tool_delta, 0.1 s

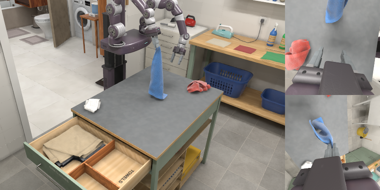R 126 639 1700, 30 93 -21, 74 -37 -56, 5. L 311 868 1949, -29 86 -41, -81 1 59, 60. Base. Camera 1911, 2 52 85, 100 -4 0

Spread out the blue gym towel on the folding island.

R498513491497500511501 L506498504502504498497
